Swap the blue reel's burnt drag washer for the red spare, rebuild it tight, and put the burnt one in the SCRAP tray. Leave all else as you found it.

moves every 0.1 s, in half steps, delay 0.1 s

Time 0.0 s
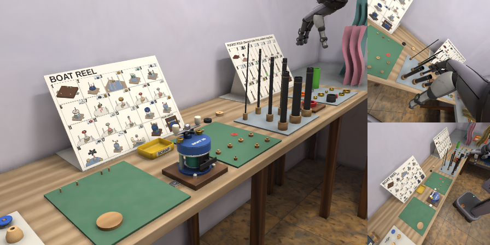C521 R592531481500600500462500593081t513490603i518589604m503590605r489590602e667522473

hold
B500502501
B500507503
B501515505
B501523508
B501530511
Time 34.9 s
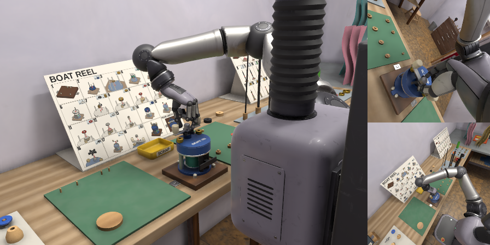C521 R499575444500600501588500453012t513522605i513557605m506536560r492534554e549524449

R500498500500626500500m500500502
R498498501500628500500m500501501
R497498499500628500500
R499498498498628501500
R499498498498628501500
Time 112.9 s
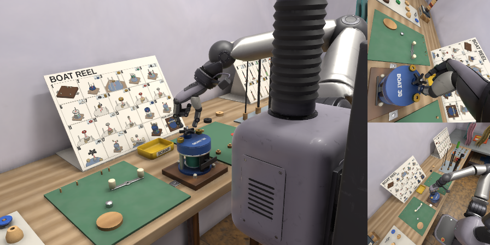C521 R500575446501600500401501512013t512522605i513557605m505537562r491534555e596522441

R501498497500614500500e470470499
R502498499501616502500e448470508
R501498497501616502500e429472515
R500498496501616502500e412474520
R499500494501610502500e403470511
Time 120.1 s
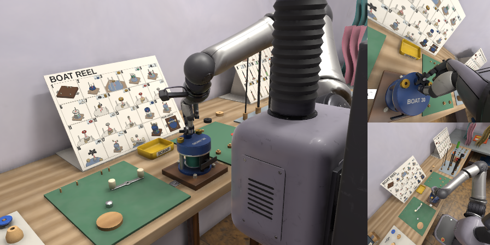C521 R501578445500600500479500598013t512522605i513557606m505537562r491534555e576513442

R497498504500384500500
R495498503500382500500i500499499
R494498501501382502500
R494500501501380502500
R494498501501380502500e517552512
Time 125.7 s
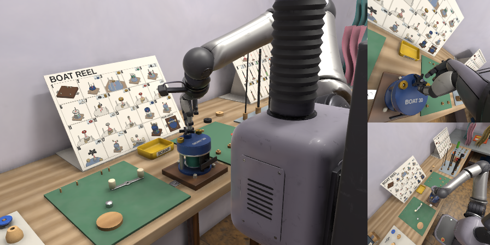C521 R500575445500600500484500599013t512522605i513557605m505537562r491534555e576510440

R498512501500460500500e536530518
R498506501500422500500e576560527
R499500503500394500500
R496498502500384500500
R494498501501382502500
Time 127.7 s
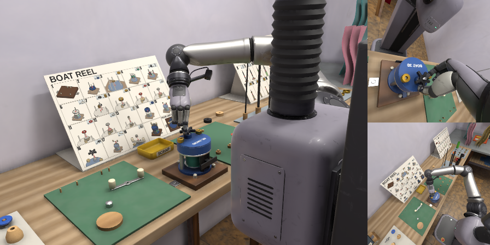C521 R498578445500600500506500400013t513521605i513557606m505537562r491534555e566532455

R502500495500380500500e425478484
R502498495500390500500e438454471
R503498496502438499500e462448470
R501498497502488499500
R500498500500514500500
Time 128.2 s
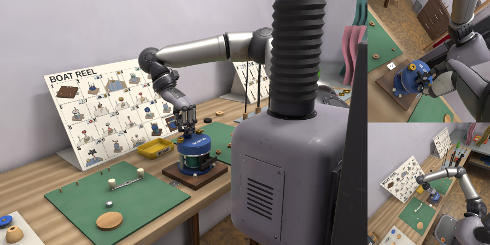C521 R498578444500600500577500436013t512522605i513557606m505537562r491534555e551526451

hold
hold
Ri500499499
hold
hold
R501492497
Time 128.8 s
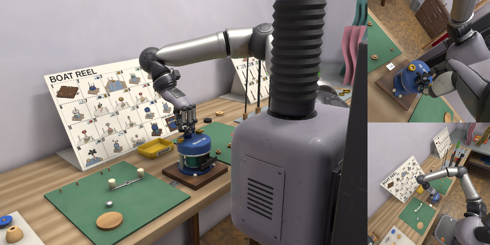C521 R498577444500600500572500431012t512522605i513556605m505537562r491534555e551525450

R501484497
R501478497
R499478498500506500500i500500501
R497486499500538500500i500501501
R498492501500574500500
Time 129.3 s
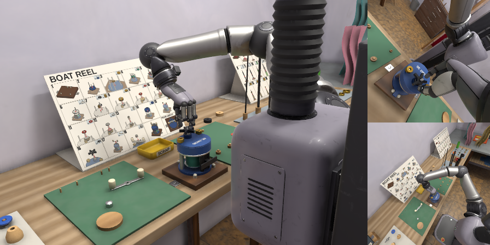C521 R498574444500600500571500429012t512522605i513556605m505537562r491534555e552524450

R499498503502602499500
R499498503500612500500
R499498503500614500500
R499498503498614501500
R501498502498614501500
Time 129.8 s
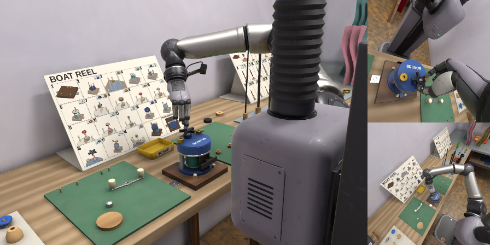C521 R498574445500600501502501400013t512522605i513557606m505537562r491534555e563523451

R501498502498614501500
R503498501500614500500
R503498501500614500500
R502498499500612500500e584496467
R504498498498612501500e574506469
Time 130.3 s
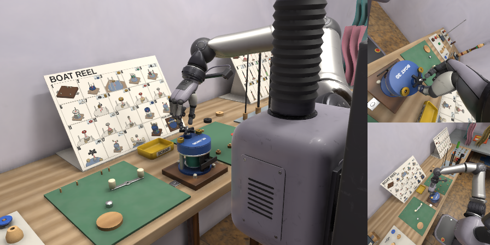C521 R499574446500600501425501434013t512522605i513557606m505537562r491534555e584522447

R504498498498614501500e565510474
R504498498498614501500e551506477
R503496496501614502500e529496478
R500498496501614502500e510486484
R501498497501616502500e489478492
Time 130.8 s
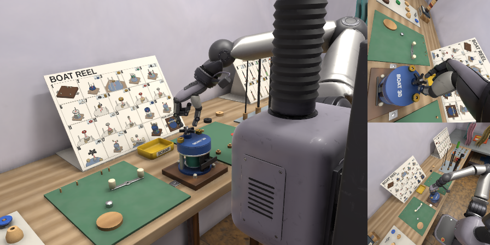C521 R500574446501600500401501513013t512522605i513557606m505537562r491534555e596523441

R501498497501616502500e465474502
R501498497501616502500e445472510
R499498498501616502500e426472517
R498498496501616502500e408460508
R498498496501608502500
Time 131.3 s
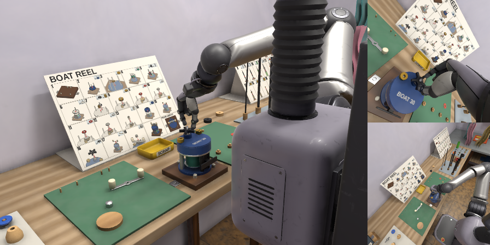C521 R501574445500600500446500584013t512522605i513557606m505537562r491534555e589517441

R499506494500576500500
R500514496500540500500
R501520497
R500518500500496500500
R498512501500460500500e534530519
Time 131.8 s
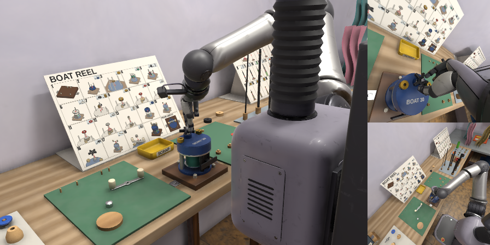C521 R501576445500600500485500599013t512522605i513557606m505537562r491534555e575510440

R496506502500422500500e574560527
R497502504500394500500
R496500502500384500500i500500499
R496498500501382502500
R494498501501382502500
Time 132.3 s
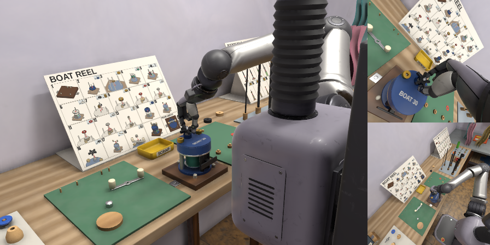C521 R500578446501600499429501571013t512522605i513558605m505537562r491534555e589522445

R494498501501380502500i500499500
R494498501501380502500
R494498501501380502500
R493498499501382502500i500498500
R493498499501380502500
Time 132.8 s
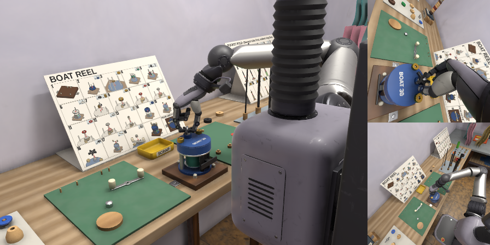C521 R500578446501600499401501489013t512522605i512558605m505537562r491534555e597535447

R494498496501380502500
R494498496499380503500
R495498494499380503500i501498500
R495498494499380503500e406492523
R496498493501380502500e402496518
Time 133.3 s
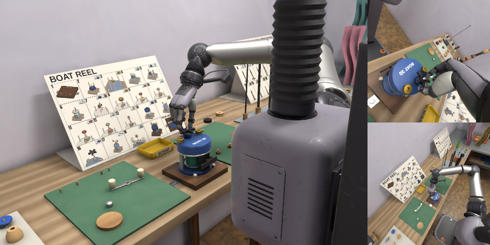C521 R498578446500600500446500416013t513521605i512557605m505537562r491534555e583533453

R498498492500380500500e402500514
R498498492500382500500e404496506
R501498493500382500500
R501498493500382500500
R501498493502382499500e425466480
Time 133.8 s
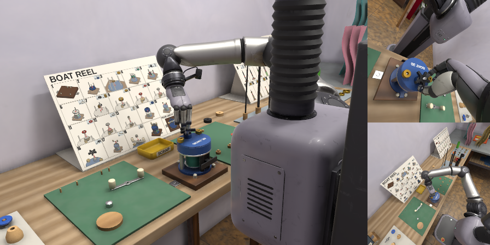C521 R498577445499600500533500405013t513521605i513557606m505537562r491534555e562532455

R502500495502390499500e436446467
R503498496502436499500
R502498499500486500500
R500498500500512500500i500498499e502490495
R500498500500514500500
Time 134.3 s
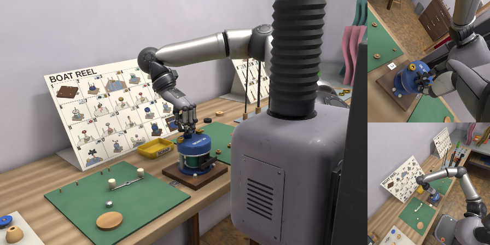C521 R498577444500600500575500434013t512521605i513557606m505537562r491534555e551525451

R499498498500506500500
Ri500499500
hold
hold
R501492497
R501484497i500501500
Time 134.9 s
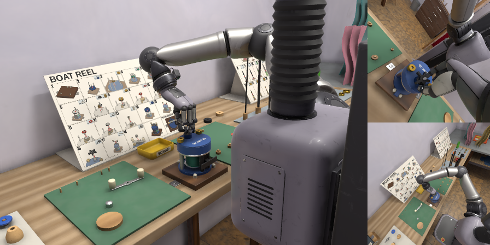C521 R498577444500600500573500431012t512522605i513556605m505537562r491534555e551525450

R499478498
R499478498500506500500
R497486499500538500500
R498492501500574500500
R499498503500602500500
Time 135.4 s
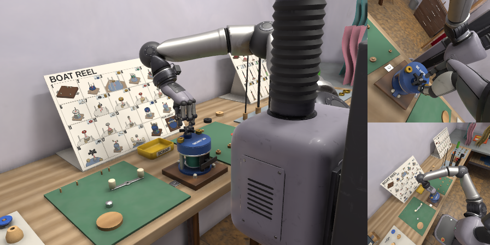C521 R498574444500600500568500427013t512522605i513557605m505537562r491534555e552523450

R499498503500612500500
R499498503500614500500
R499498503500614500500
R501498502498614501500
R503498501498614501500
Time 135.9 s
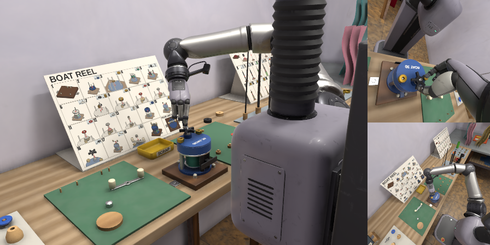C521 R498574445500600501494501400013t512522605i513557605m505537562r491534555e567523451

R503498501498614501500
R503498501500614500500
R502498499500614500500e583500469
R504498498500612500500e576510473
R504498498498612501500e564516477
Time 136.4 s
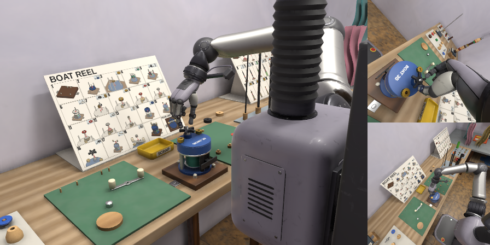C521 R499574446501600501420501440013t512522605i513557605m505537562r491534555e587522446

R504498498499614503500e550512479
R501496497499614503500e531502482
R500496496501614502500e511494490
R501498497500614500500e487486497
R501498497501616502500e467478505
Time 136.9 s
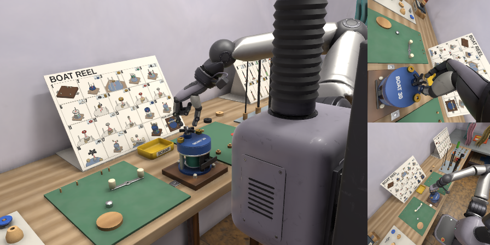C521 R500574446501600500402501521013t512522605i513557605m505537562r491534555e597524441

R502498499501618502500e444472513
R501496497501616502500e425460511
R498498496501616502500
R497500495501608502500e402434482
R497506495503576501500
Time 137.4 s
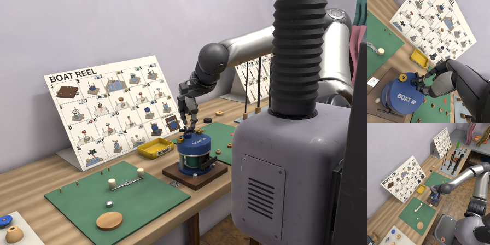C521 R501574445500600499453501588013t512522605i513557605m505537562r491534555e585516443

R500516496500540500500
R501518497
R502518499500496500500
R498512501500462500500
R496506502500426500500
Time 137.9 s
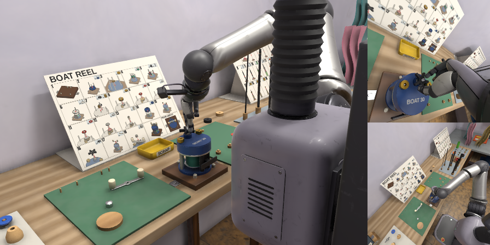C521 R501576445500600500485500599013t512522605i513557605m505537562r491534555e575510441

R497500504500398500500e594580526
R496500502501388502500
R496500502501386502500
R494498501501386502500
R494498501503386501500
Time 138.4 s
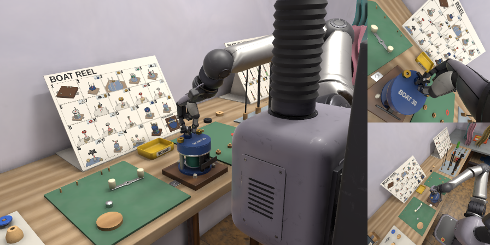C521 R500577446500600499425501566013t512522605i512558605m505537562r491534555e592526445

R494498501503386501500
R494498501501386502500e498536514
R493498499501386502500i500499501
R495498498501386502500
R494498496501386502500
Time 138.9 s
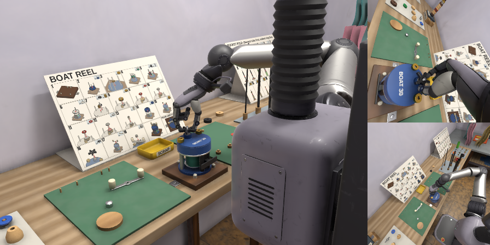C521 R499577446500600500401500487013t513522605i512558605m505537562r491534555e596536448

R494498496500386500500i501498500
R493500495500384500500i501498499
R495500494500384500500
R496500493499384503500
R497498495499386503500
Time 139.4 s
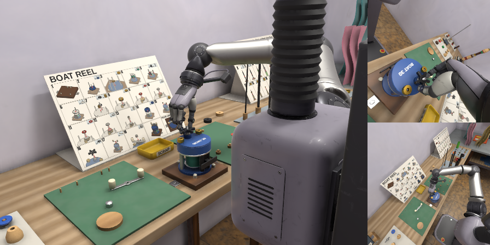C521 R498577446501600500445501416013t513521605i513557606m505537562r491534555e581533453

R499498494500386500500
R499498494500386500500e408496504
R499498494500392500500
R499498494500426500500
R500498496502462499500i499501500
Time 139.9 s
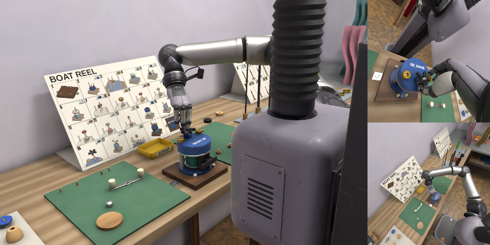C521 R498577445500600500527500404012t512522605i513556605m505537562r491534555e561532455

R501498497
hold
R499500498500500500500
hold
R499500498500504500500t500505500i500496500
R499498498500516500500i500495500
